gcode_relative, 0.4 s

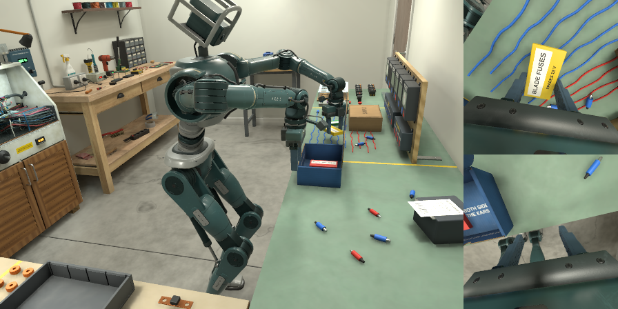R 405 -254 137, 1 -1 -100, -4 -100 1, 68. L 522 293 57, 0 0 -100, 82 57 0, 51. Base. Camera 515 -1284 607, -28 88 -39, 96 27 -8

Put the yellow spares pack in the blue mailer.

T2 G91 G1 X-24.9 Y-7.8 Z44.1 A-0.4 B-0.1 C-20.9 S47.4
